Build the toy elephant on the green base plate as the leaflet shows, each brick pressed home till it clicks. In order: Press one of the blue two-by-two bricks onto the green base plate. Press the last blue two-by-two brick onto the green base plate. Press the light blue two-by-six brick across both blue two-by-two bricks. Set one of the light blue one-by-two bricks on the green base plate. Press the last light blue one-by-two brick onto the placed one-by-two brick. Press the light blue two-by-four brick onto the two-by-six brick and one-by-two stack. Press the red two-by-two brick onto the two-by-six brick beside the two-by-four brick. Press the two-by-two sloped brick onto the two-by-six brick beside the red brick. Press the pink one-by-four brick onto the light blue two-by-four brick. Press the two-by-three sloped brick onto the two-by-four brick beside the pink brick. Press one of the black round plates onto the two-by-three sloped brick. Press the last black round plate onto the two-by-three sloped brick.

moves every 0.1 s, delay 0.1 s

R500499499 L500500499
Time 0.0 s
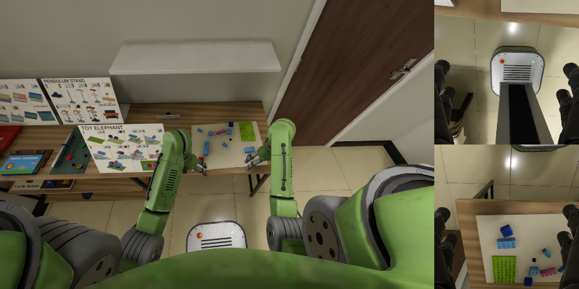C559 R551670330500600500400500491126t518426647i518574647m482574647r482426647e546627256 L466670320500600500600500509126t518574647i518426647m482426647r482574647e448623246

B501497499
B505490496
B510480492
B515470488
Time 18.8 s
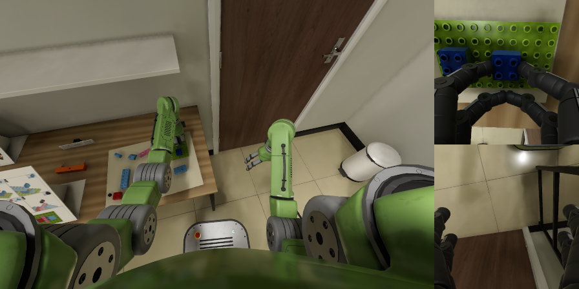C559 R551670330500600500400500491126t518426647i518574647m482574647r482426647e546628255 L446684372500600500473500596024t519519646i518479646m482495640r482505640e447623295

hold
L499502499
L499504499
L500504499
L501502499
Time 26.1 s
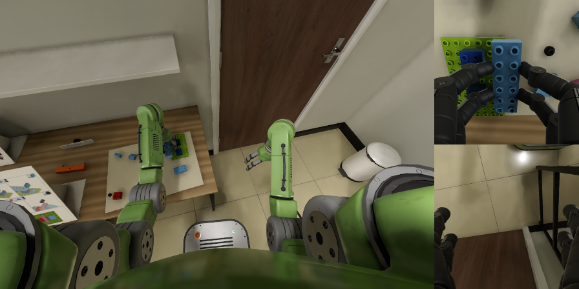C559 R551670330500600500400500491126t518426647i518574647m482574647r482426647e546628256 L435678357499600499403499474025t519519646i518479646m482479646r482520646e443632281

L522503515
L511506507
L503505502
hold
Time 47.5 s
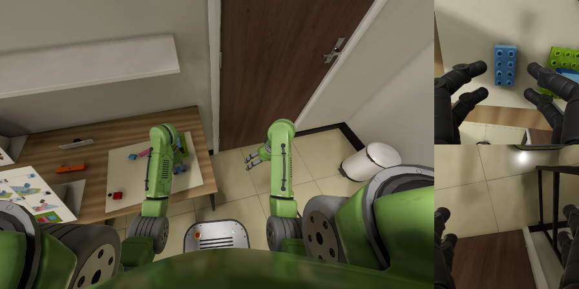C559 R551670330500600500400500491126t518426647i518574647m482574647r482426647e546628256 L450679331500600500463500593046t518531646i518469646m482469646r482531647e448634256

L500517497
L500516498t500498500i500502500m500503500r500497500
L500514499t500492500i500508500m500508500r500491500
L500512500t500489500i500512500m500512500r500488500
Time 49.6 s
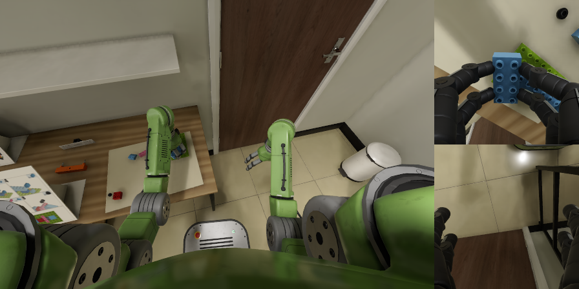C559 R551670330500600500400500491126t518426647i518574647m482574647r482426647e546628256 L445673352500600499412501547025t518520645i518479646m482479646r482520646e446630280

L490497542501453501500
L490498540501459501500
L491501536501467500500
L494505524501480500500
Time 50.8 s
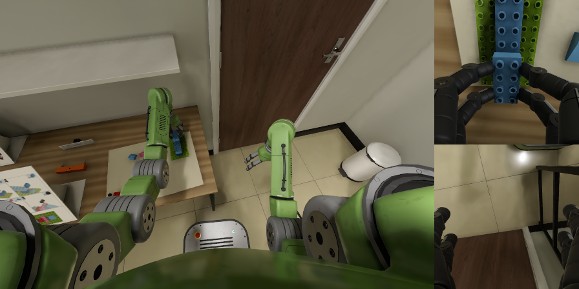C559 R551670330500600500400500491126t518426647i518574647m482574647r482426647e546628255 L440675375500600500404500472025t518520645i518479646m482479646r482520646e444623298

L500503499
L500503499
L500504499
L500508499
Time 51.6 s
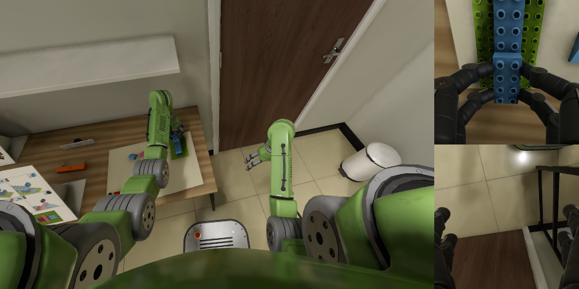C559 R551670331500600500400500491126t518426647i518574647m482574647r482426647e546628257 L439678376500600501404500472024t518520645i518480645m482480646r482520646e444623300

hold
hold
L499511498t500484494i500524491m500524490r500475490
L499506498t500500501i500501500m500501500r500499500
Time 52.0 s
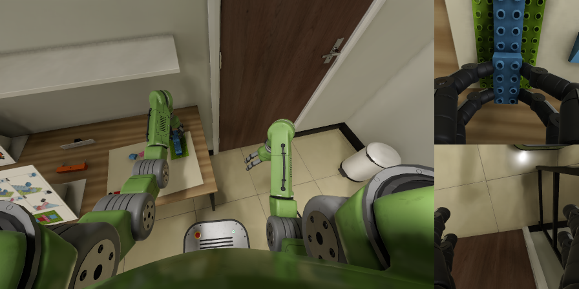C559 R550670331500600500400500491126t518426647i518574647m482574647r482426647e545628257 L439678377500600502404500472024t518520645i518480645m482480646r482520646e444624300

L500505499t500501500i500500501m500499500r500501500
L500504499t500501500i500499500r500501500
L500502498t500501499i500499500m500499500r500501500
L500498497t500502500i500498500m500498500r500501500
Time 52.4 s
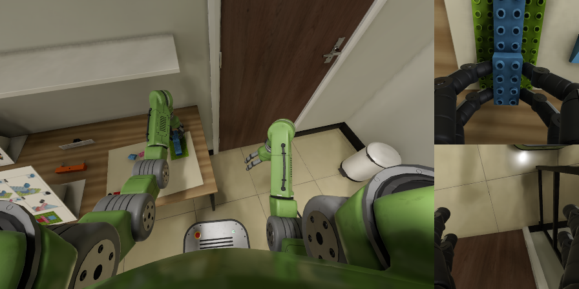C559 R551670330500600500400500491126t518426647i518574647m482574647r482426647e546628256 L440679375500600500404500473029t518523645i518478646m482477646r482523646e444623298

Lt500508500i500493500m500492500r500508500
L500496498t500508501i500492500m500492500
L500490499t500504501i500494500
L498483498t500501501m500498500
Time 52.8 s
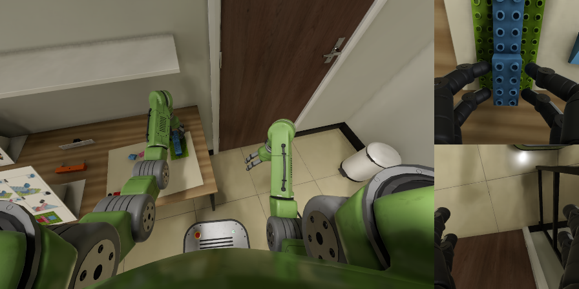C559 R551670330500600500400500491126t518426647i518574647m482574647r482426647e546628255 L440678375500600500404500473042t518530646i518472646m482471646r482529646e444624298

L491480490
L483480478
L472487464499501500500
L462494454499502500500
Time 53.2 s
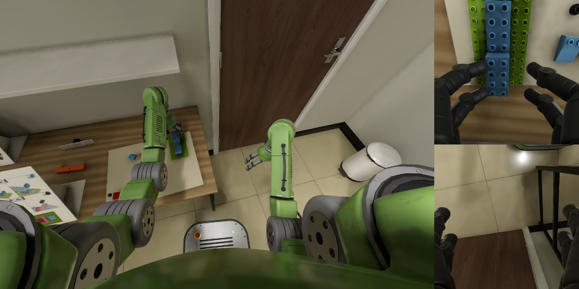C559 R551670330500600500400500491126t518426647i518574647m482574647r482426647e546627255 L435670368500600501404500473046t518531646i518469646m482469646r482531646e441626291

L458502449499503500500
L457506448
L458508448499502500500
L458509448499503500500
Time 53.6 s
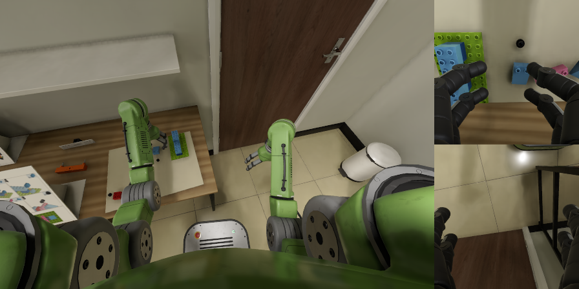C559 R551670330500600500400500491126t518426647i518574647m482574647r482426647e546628256 L417670348500600501403500476046t518531646i518469646m482469646r482531646e437632275

L458509448499503501500
L457509448499503501500
L457509448499503500500
L458509448499503500500
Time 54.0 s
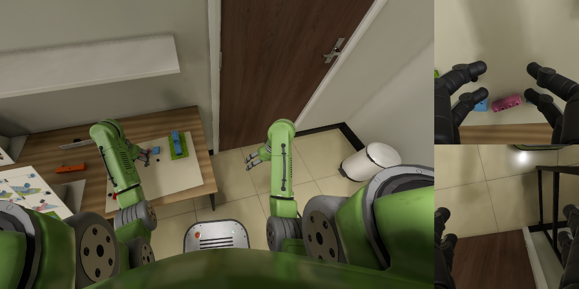C559 R551670330500600500400500491126t518426647i518574647m482574647r482426647e546628256 L402674329500600501402500480046t518531646i518469646m482469646r482531646e436634264

L460508450499502501500
L464507455
L472506465499501501500
L480504475
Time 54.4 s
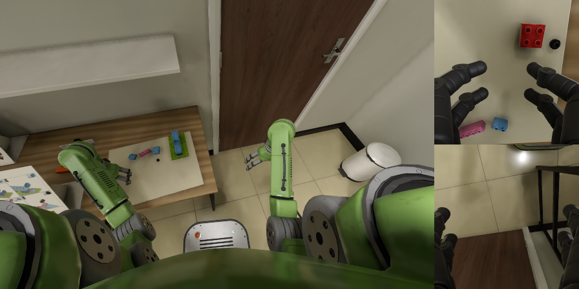C559 R551670330500600500400500491126t518426647i518574647m482574647r482426647e546628256 L385677309501600501402501482046t518531646i518469646m482469646r482531646e436635255

L490502486
hold
hold
hold
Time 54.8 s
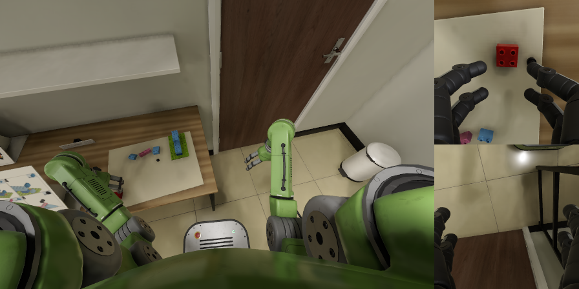C559 R551670330500600500400500491126t518426647i518574647m482574647r482426647e546628256 L380678302500600500401500483046t518531646i518469646m482469646r482531646e436635253

hold
L500508499500501500500
L500515499
L500517499
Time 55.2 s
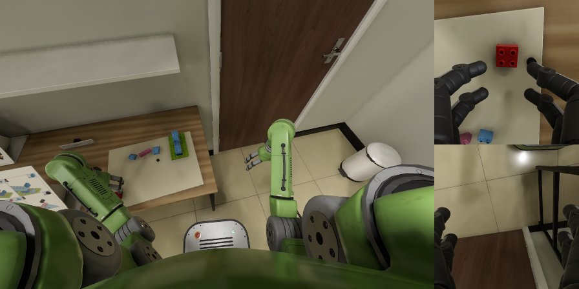C559 R551670330500600500400500491126t518426647i518574647m482574647r482426647e546628256 L380679302500600500401500484046t518531646i518469646m482469646r482531646e436636253

L500515499t500497500i500502500m500502500r500498500
L500514499t500492500i500507500m500508500r500492500
L501512499t500488500i500511500m500511500r500488500
L501507499t500488500i500511500m500511500r500488500
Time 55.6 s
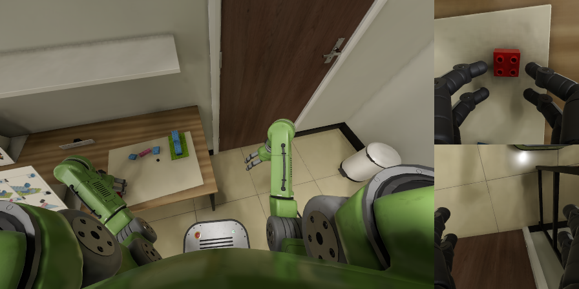C559 R551670330500600500400500491126t518426647i518574647m482574647r482426647e546628256 L380687302500600500401500484036t518525647i518473646m482474646r482527646e437638253

L500502499t500495500i500511500m500511500r500490500
L500502499t500494497i500508497m500507497r500493497
Lt500482491i500527488m500522489r500478489
Lt500471484i500541476m500533478r500466478
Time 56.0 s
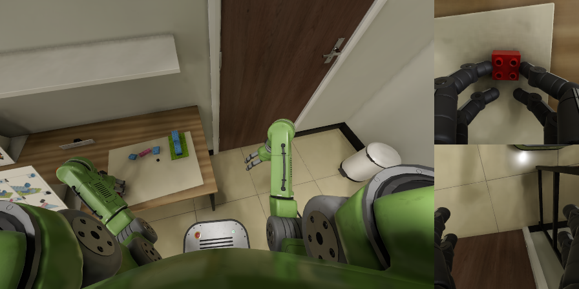C559 R551670330500600500400500491126t518426647i518574647m482574647r482426647e546628256 L379688302500600500401500484027t518520647i518477647m482485646r482515646e437639253

Lt500468483i500543474m500530480r500469480
L501501499t500467483i500545474m500526484
hold
hold
L506493503500504500500r500474483
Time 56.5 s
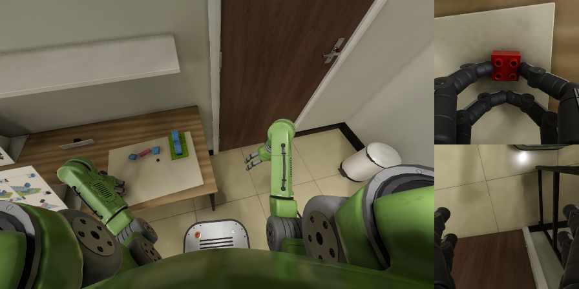C559 R551670330500600500400500491126t518426647i518574647m482574647r482426647e546628256 L380689302500600500401500484025t518519646i518478646m482495640r482505640e437639253

L513486509500510500500
L524484520501524500500
L535487529500538500500
L540489532500547500500
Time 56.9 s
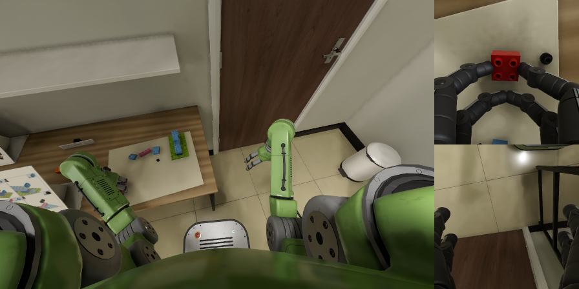C559 R551670330500600500400500491126t518426647i518574647m482574647r482426647e546628256 L385684307500600500400500502024t518518645i518478646m482495640r482505640e438638253

L539491531500550499500
L536492530500551499500
L535492529501552499500
L534493527501552499500
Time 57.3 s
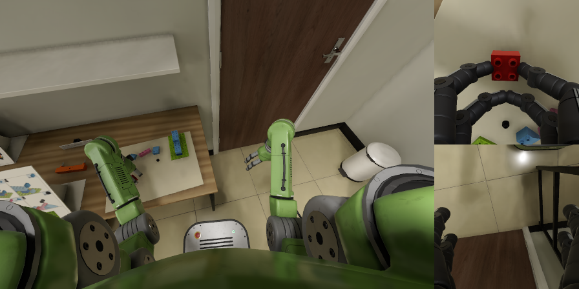C559 R551670330500600500400500491126t518426647i518574647m482574647r482426647e546628256 L401681321500600499426500567024t518518645i518478646m482495640r482505640e440635256

L533493527501552499500
L533493527501552500500
L533492527501552500500
L533492528500552499500
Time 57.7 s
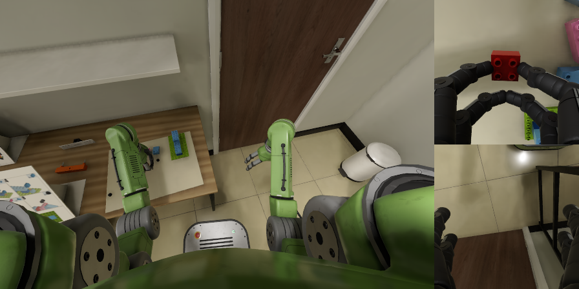C559 R551670330500600500400500491126t518426647i518574647m482574647r482426647e546628256 L415678333500600500494500600024t518518645i518478646m482495640r482505640e441631262

L534492529500552499500i500546473m500526483
L537492530501552499500
L538492531501551500500
L537493531501546500500
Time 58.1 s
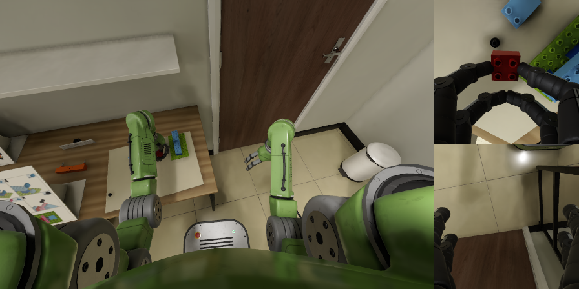C559 R551670330500600500400500491126t518426647i518574647m482574647r482426647e546628256 L432675347500600499572501570024t518518645i518478646m482495640r482505640e444625274

L535494528501538499500
Re500501501 L524500519501524499500e507489517
L513506510501511499500
L504505503
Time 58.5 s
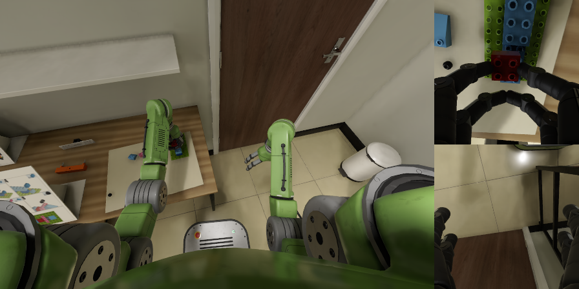C559 R551671330500600500400500491126t518426647i518574647m482574647r482426647e546628255 L444674357500600499595501531024t518518645i518478646m482495640r482505640e446621281

hold
L499499499
L500500499500500500500
hold
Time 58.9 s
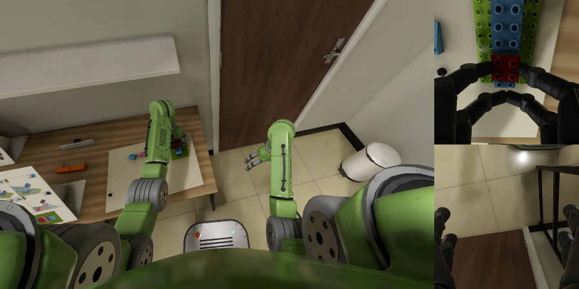C559 R551671330500600500400500491126t518426647i518574647m482574647r482426647e546628256 L445675358500600500596500528024t518518645i518478646m482495640r482505640e447621282

hold
L499500500
L499502501500499500500
L499502501
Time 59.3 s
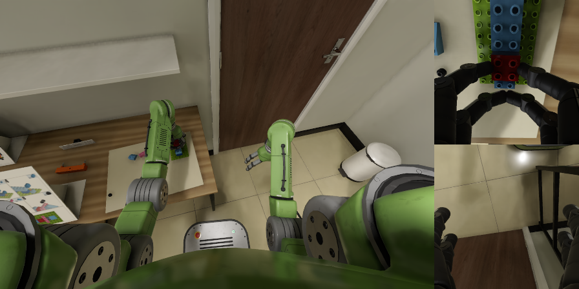C559 R551671330500600500400500491126t518426647i518574647m482574647r482426647e546628256 L445676358500600500596500528024t518518645i518478646m482495640r482505640e446621282

L499502500
L500502499
L500502499
L500502499
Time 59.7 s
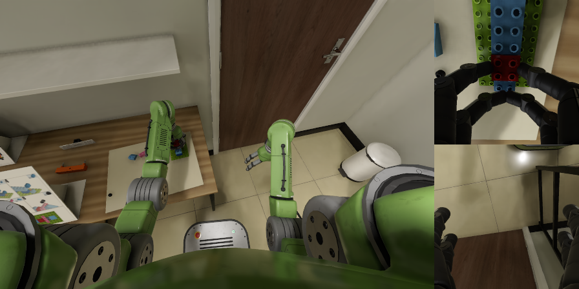C559 R551671330500600500400500491126t518426647i518574647m482574647r482426647e546628256 L445677359500600500596500529024t518518645i518478646m482495640r482505640e446621282

L500504499t501469484
L500507499
L500510499500500500500
L500513499
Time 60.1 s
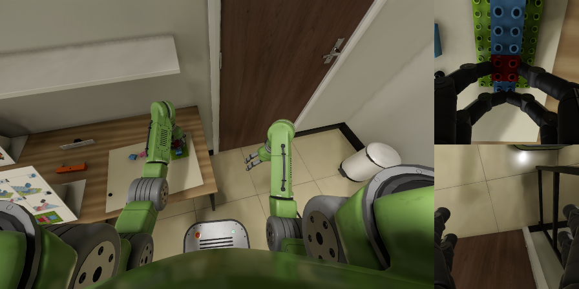C559 R551671330500600500400500491126t518426647i518574647m482574647r482426647e546628256 L445678359500600501596500529024t519518645i518478646m482495640r482505640e446622283

L499513499
L499513499t500468483i500545474
hold
hold
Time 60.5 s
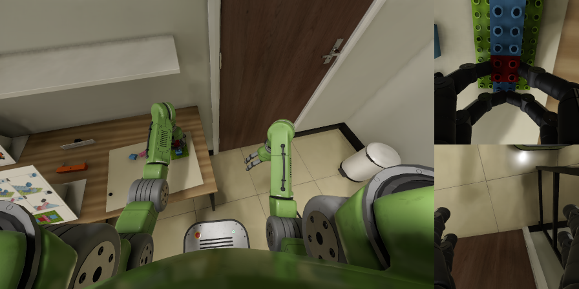C559 R550671331500600500400500491126t518426647i518574647m482574647r482426647e545628257 L444679360499600502596500529024t518518645i518478645m482495640r482505640e446623283

L499509499t500483494i500526491m500514493r500486493
L499505499t501500500i500501500m500501500r500499500
L499505499t500501500i500500501m500499500r500501500
L499504499t500501499i500499500
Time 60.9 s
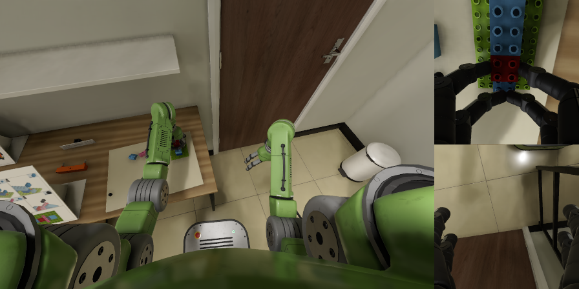C559 R551671330500600500400500491126t518426647i518574647m482574647r482426647e546628257 L445678360499600501596500529027t518519646i518476646m482494641r482506641e446623282

Lt500501500m500499499r500501499
L500497498t500502500i500499500m500498500r500502500
Lt500510501i500492500m500485503r500515503
L500496498t500512501i500490501m500481505r500519505
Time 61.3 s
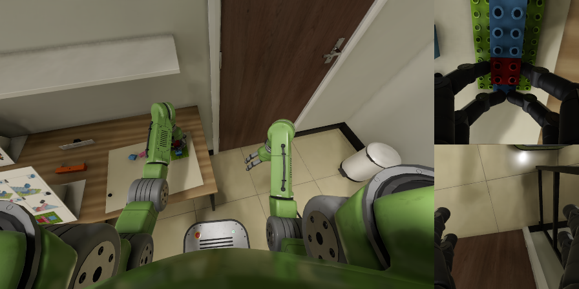C559 R551671330500600500400500491126t518426647i518574647m482574647r482426647e546628256 L445679359500600500596500529035t518524646i518473646m482489642r482511642e446622282

L500491499t500507501i500493500m500482504r500517504
L498485500500499500500i500499500m500489502r500511502
L491480498500493500500i500502500m500494501r500506501
L482480494500484500500t500497500m500499501r500501501
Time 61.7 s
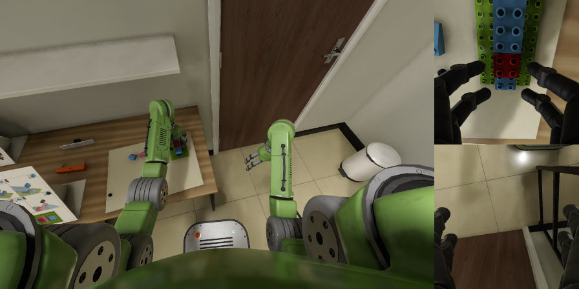C559 R551671330500600500400500491126t518426647i518574647m482574647r482426647e546628256 L444675359500600500595500530048t518531647i518467646m482472646r482528646e446621282

L471489491500471500500i500503500m500503500r500497500
L463500489500460500500t500489497i500515496m500515496r500484496
L461504489500454500500t500498500i500502500m500502500r500498500
L463505490499452500500t500502500i500499501m500496501r500505501
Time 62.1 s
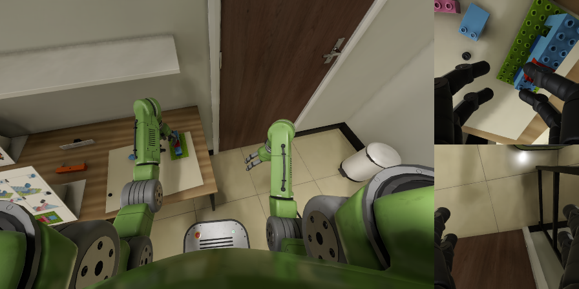C559 R551671330500600500400500491126t518426647i518574647m482574647r482426647e546628256 L429671355500600501565499576031t518524645i518476645m482479644r482520645e441622279

L465506491499452500500t500505501r500508502
L467505491500453501500m500496501
L469505491500453501500
L469504491500452500500
